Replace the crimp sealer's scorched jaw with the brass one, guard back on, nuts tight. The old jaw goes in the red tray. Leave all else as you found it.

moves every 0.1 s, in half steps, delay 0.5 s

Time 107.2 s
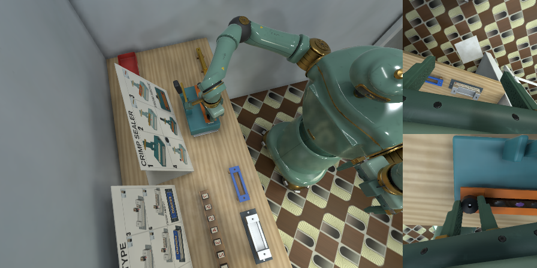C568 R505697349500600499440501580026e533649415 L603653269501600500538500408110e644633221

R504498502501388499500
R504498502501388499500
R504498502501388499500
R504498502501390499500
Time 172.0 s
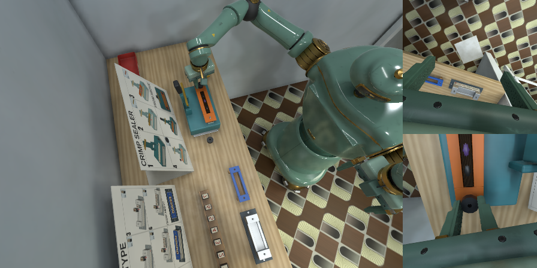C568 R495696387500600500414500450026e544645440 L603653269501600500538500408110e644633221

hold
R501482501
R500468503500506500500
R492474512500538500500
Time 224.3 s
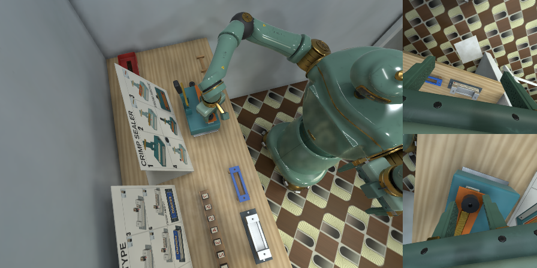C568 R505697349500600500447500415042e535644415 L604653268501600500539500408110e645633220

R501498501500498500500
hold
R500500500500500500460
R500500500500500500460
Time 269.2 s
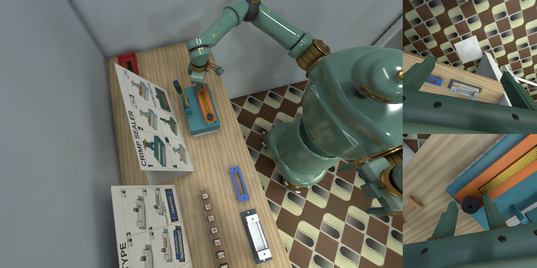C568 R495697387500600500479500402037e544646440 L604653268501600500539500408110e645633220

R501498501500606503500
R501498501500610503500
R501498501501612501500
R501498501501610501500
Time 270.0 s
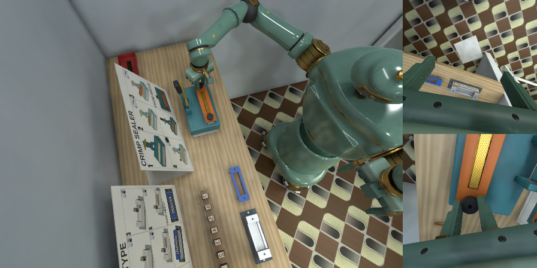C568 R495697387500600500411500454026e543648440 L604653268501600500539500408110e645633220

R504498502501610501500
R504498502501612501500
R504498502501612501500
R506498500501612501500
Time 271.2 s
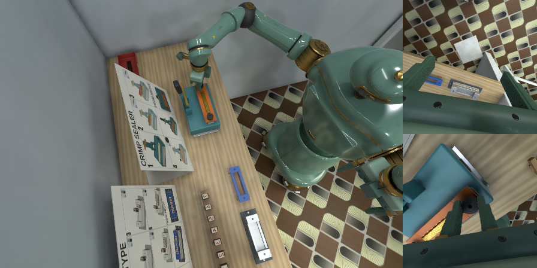C568 R495697387500600500546501589026e542655441 L604653268501600500539500408110e645633220

R503498497500612500500
R503498497500612500500
R503498497500612503500
R502498496500602503500
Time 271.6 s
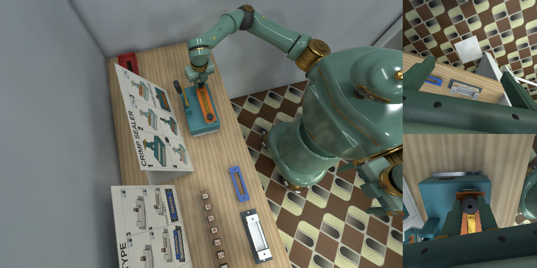C568 R495697388500600500597500524026e542657441 L604653269501600500539500408110e645633220

R500498497499562501500
R500498497500522500500
hold
hold
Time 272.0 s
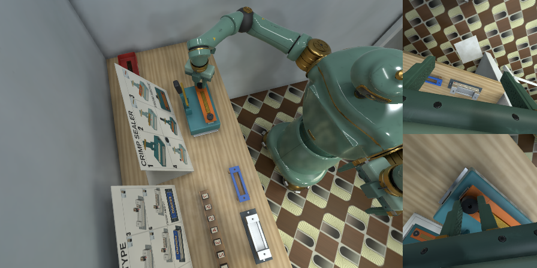C568 R495697388501600500582500443026e541660440 L604653269501600500539500408110e645633220

R500498497500498500516
hold
hold
hold
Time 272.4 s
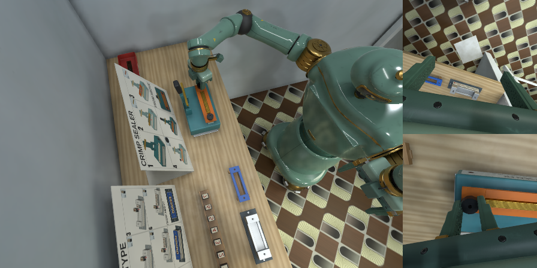C568 R495697388501600500554500416026e541662440 L604653268501600500539500408110e645633220

R501498501500492500500
R501498501500454500500
R503500500500412500500
R503500500500392500500
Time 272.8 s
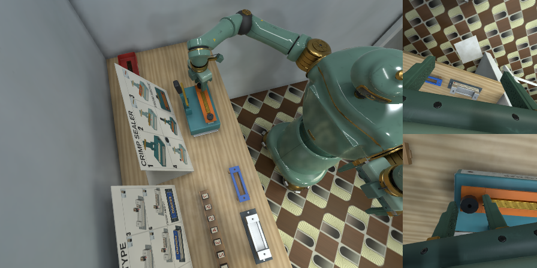C568 R495697387501600500555500416042e540661439 L604654268501600500539500408110e645633220

R501498501500388500500
R500498500500388500500
R500498500500390500500
R501498501500390500500
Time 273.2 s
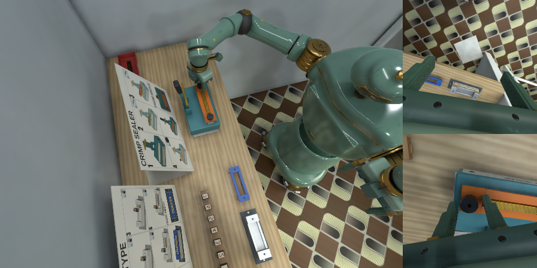C568 R495697387501600500573500432042e541660440 L604653268501600500539500408110e645633220

R501498501500390500500
R501498501501388499500
R501498499501388499500
R501498499499390499500
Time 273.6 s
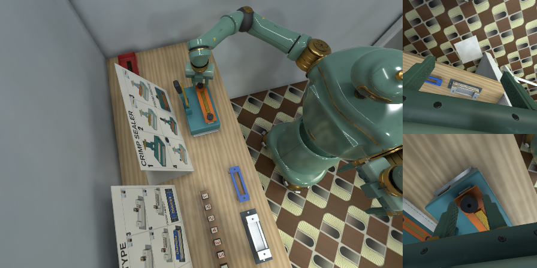C568 R495697387500600500600500499042e541658440 L604653268501600500539500408110e645633220

R501500501499390499500
R501498501500390500500
R501498501500388500500
R501498501500388500500
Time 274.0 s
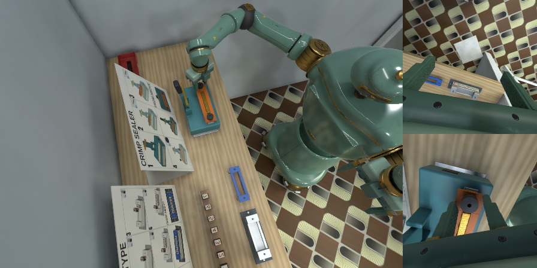C568 R495697387500600501559500581042e542655440 L604653268501600500539500408110e645633220

R500498500500388500500
R500498500500390500500e503480497
R503500500500390497500
R503498500500390497500
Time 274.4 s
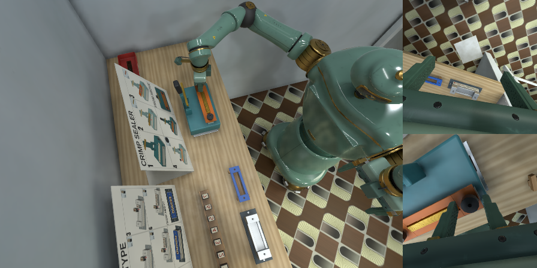C568 R495697387500600500479500598042e543653441 L604653268501600500539500408110e645633220

R500500500500390500500
R500498500500388500500
R501498501499388499500
R501498501499388499500
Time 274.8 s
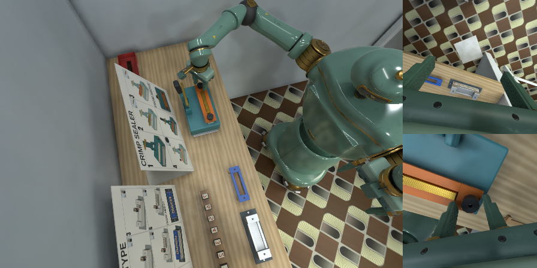C568 R495697387500600500418500558042e543650440 L604653268501600500539500408110e645633220

R501498501500390500500
R501498501501388499500
R501498499501396499500
R500500500500436500500
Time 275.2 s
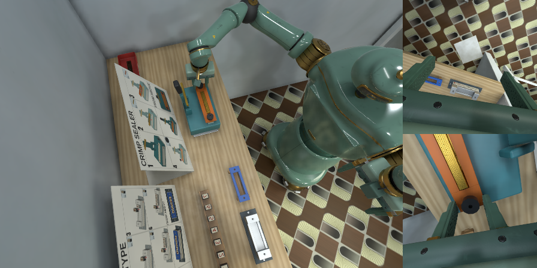C568 R495697387500600500406500467042e544647440 L604653268501600500539500408110e645633220

R501498501500478500500
hold
hold
R501500499500500500460
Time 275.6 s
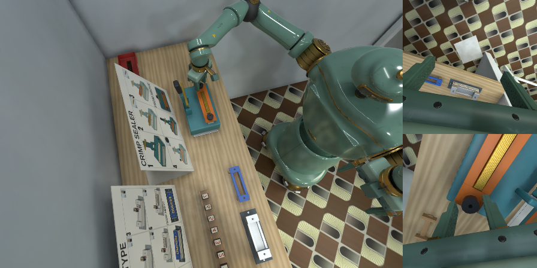C568 R495697387500600500461500408042e544646440 L604653268501600500539500408110e645633220

R500500500500500500460
R500498500500500500467
hold
R501498501500508500500
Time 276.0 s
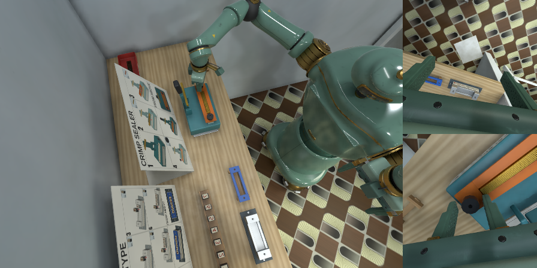C568 R495697387500600500480500402042e544646440 L604653268501600500539500408110e645633220

R501498501500548500500
R501498501499590501500
R501498501499608501500
R501498501500610503500
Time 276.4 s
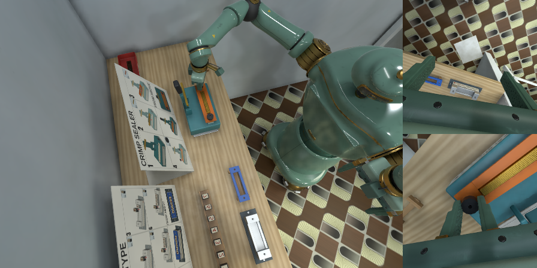C568 R495697387500600500480500402026e544646440 L604653268501600500539500408110e645633220

R501498501500612503500
R501498501500612503500
R501498501500610503500
R503498503500612503500
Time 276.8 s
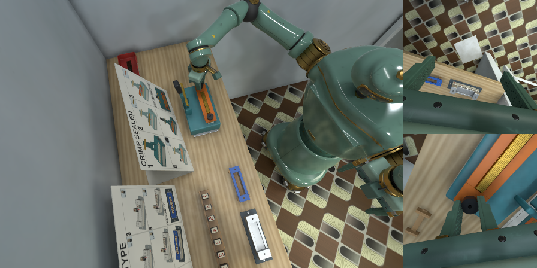C568 R495697387500600500439500421026e544647440 L604654268501600500539500408110e645633220

R503498503500612503500e500502503
R504498502501612501500
R504498502501610501500
R504498502501610501500
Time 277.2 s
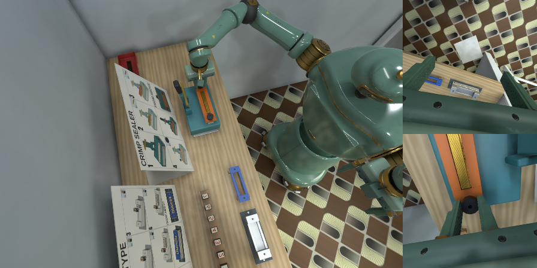C568 R495697387500600500401500483026e543649440 L604654268501600500539500408110e645633220

R504498502501612501500
R506498500501612501500
R506498500501612501500
R506498500501610501500
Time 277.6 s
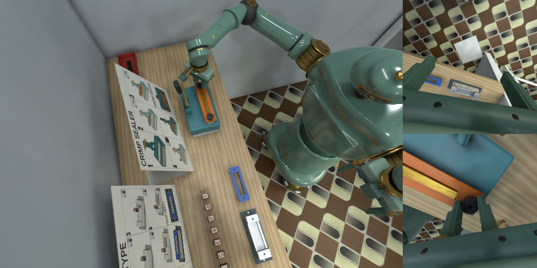C568 R495697387500600499429501570026e543651440 L604654268501600500539500408110e645633220

R506498500501612501500
R506498500500612500500
R504498499500612500500
R504498499500610500500
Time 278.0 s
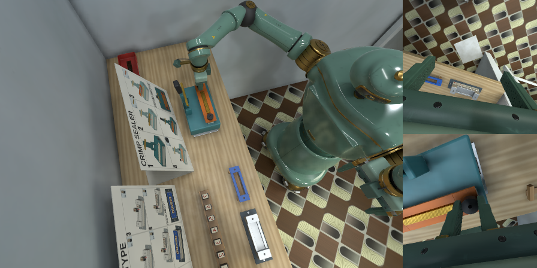C568 R495697387500600499506501600026e542653441 L603653269501600500539500408110e645633220

R504498499500610500500
R503498497500610500500
R503498497500612500500
R503498497500612500500e499508499
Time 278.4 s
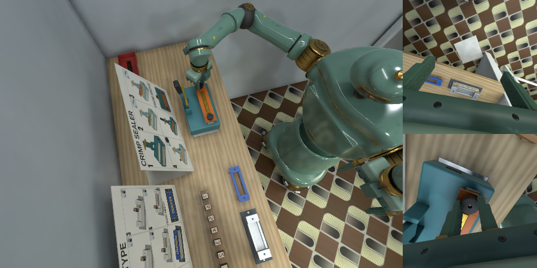C568 R495697388500600500572500569026e542656441 L604653268501600500539500408110e645633220

R503498497500610503500
R503498497500602503500
R501498499501564501500
R500498497500524500500
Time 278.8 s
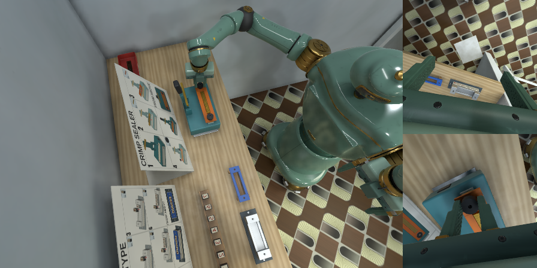C568 R495697388500600500598500482026e541659440 L604653269501600500539500408110e645633220

hold
hold
R501498499501498501516
hold
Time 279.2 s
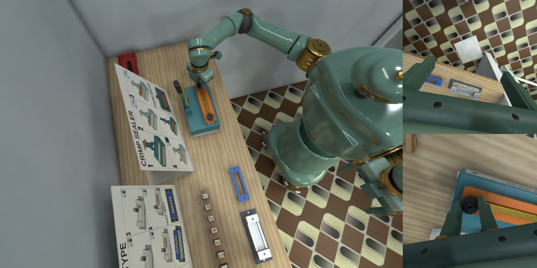C568 R495697388501600500558500419026e541661440 L604653269501600500539500408110e645633220

hold
hold
R500498500500492500500
R500498500499452499500
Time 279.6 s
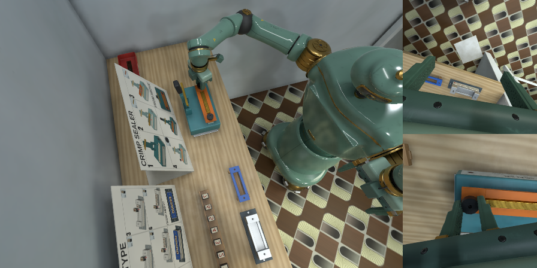C568 R495697388501600500554500416026e541661440 L604653269501600500539500408110e645633220

R501500499499408499500
R501500501500390500500
R501498501500388500500
R501498501500388500500
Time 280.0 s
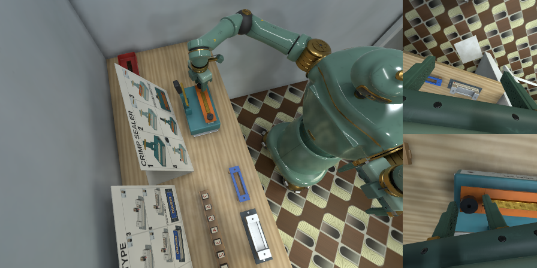C568 R495697387500600501554500416042e541661440 L604653268501600500539500408110e645633220

R501498501500388500500
R501498501500388500500
R503498500501386499500
R500498500500388500500
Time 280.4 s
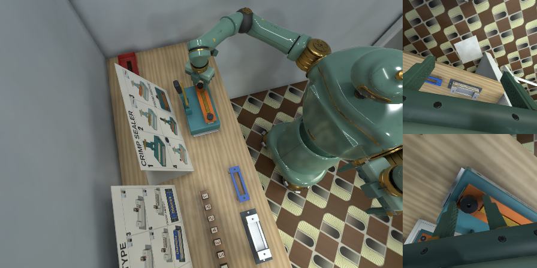C568 R495698387500600500595500468042e541659440 L604653268501600500539500408110e645633220

R500498500499388499500
R501498501500386500500
R501500501500388500500
R500498500500388500500
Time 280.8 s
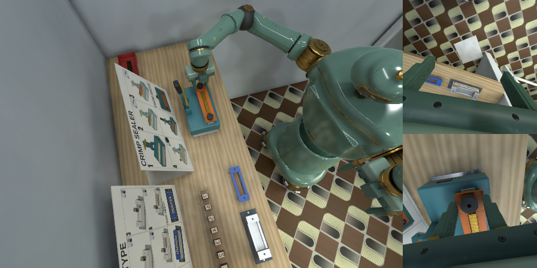C568 R495697387500600500586500551042e542656440 L604653268501600500539500408110e645633220

R500498500500388500500
R503498500501388499500
R503498500501386499500
R500498500499388499500
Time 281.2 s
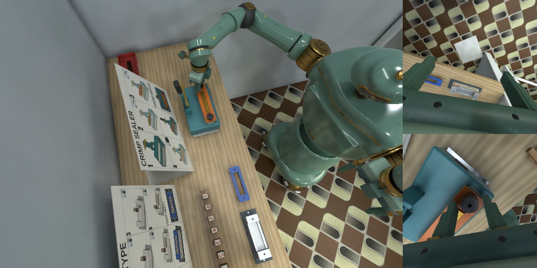C568 R495697387500600500517500598042e542654441 L604653268501600500539500408110e645633220

R500500500499388499500e503486500
R501498501500388500500
R503498500500386500500
R501498501500388500500
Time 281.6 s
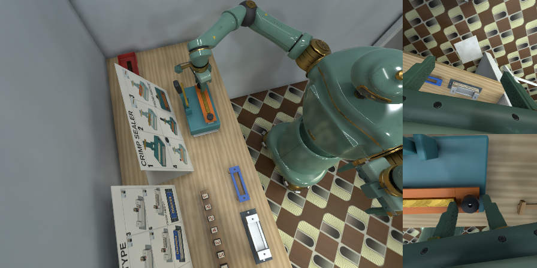C568 R495697387500600500437499578042e543651440 L604653268501600500539500408110e645633220

R500498500501396499500
R500498500500434497500
hold
R501500501500498500500
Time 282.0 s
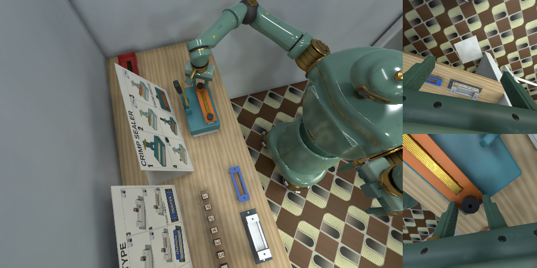C568 R495697387500600500400500503042e544649441 L604654268501600500539500408110e645633220

hold
R503498500500500500460
R503498500500500500460
R501498501500500500460
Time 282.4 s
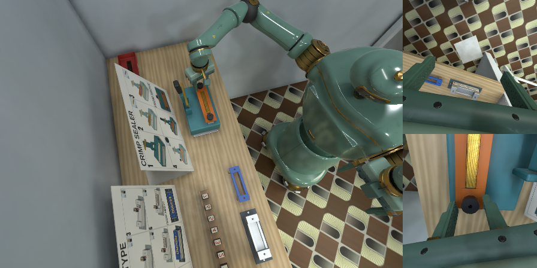C568 R495697387500600500416500446042e544648440 L604653268501600500539500408110e645633220

hold
R501498501500508500500
R503498500500548500500
R503498500499588501500
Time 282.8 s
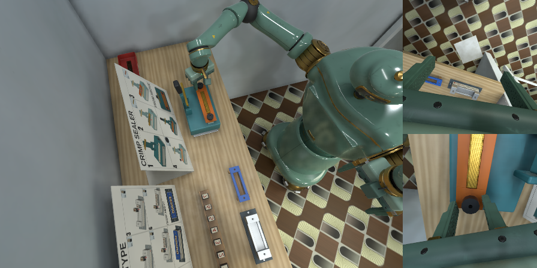C568 R495697387500600500417500445026e544648440 L604654268501600500539500408110e645633220

R503498500500606503500
R504498502500610503500
R504498502500610503500
R504498502500612503500e501506504
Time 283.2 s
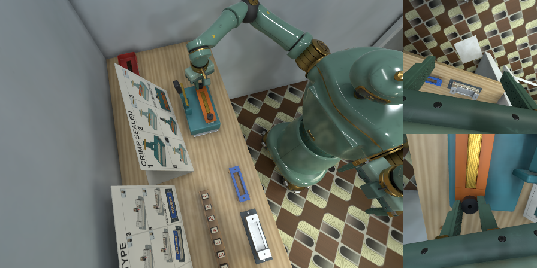C568 R495697387500600500409500458026e543648440 L604653268501600500539500408110e645633220

R504498502500610503500
R504498502501610501500
R506498500500610500500
R506498500501610501500
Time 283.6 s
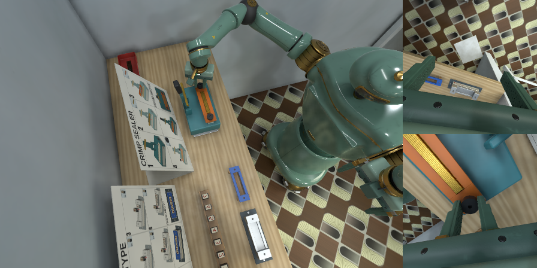C568 R495697387500600500407500537026e543650440 L604654268501600500539500408110e645633220

R506498500501610501500
R506498500501612501500
R506498500500612500500
R507498499500610500500
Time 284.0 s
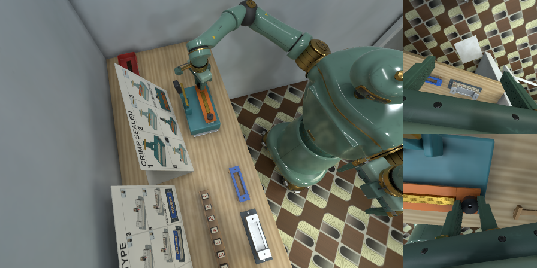C568 R495698387500600500465500593026e543652441 L604654268501600500539500408110e645633220

R507498499500610500500e499502499
R507498499500610500500
R506498497500610500500
R506498497500610500500
